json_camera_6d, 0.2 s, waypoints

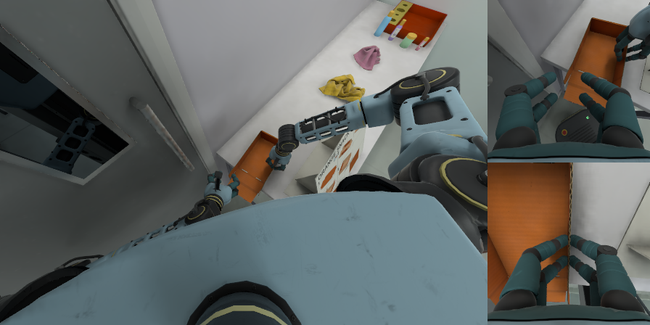R 148 8 741, 0 41 91, 86 47 -21, 0, tips 19 -6 130, 19 6 130, -19 5 131, -19 -7 131. L -65 62 596, 16 -39 91, 98 20 -8, 34, tips 18 25 131, 19 -25 131, -19 -26 131, -19 25 131. Base. Head -17 66. Camera 718, 0 -41 -91
{"right": {"position": [0.148, 0.008, 0.741], "rotation": [0.515, -0.782, 0.351, 0.857, 0.470, -0.210], "gripper": 0.000, "thumb": [0.019, -0.006, 0.130], "index": [0.019, 0.006, 0.130], "middle": [-0.019, 0.005, 0.131], "ring": [-0.019, -0.007, 0.131]}, "left": {"position": [-0.065, 0.062, 0.596], "rotation": [0.144, -0.901, -0.410, 0.977, 0.195, -0.085], "gripper": 0.034, "thumb": [0.018, 0.025, 0.131], "index": [0.019, -0.025, 0.131], "middle": [-0.019, -0.026, 0.131], "ring": [-0.019, 0.025, 0.131]}, "base": [0.000, 0.000, 0.000], "head": [-0.302, 1.151]}

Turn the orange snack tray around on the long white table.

{"right": {"position": [0.148, 0.008, 0.741], "rotation": [0.515, -0.782, 0.351, 0.857, 0.470, -0.211], "gripper": 0.000, "thumb": [0.019, -0.005, 0.130], "index": [0.019, 0.004, 0.129], "middle": [-0.019, 0.003, 0.130], "ring": [-0.019, -0.005, 0.130]}, "left": {"position": [-0.065, 0.062, 0.596], "rotation": [0.144, -0.900, -0.410, 0.977, 0.195, -0.085], "gripper": 0.034, "thumb": [0.018, 0.025, 0.131], "index": [0.019, -0.025, 0.131], "middle": [-0.019, -0.025, 0.131], "ring": [-0.019, 0.025, 0.131]}, "base": [0.000, 0.000, 0.000], "head": [-0.300, 1.149]}
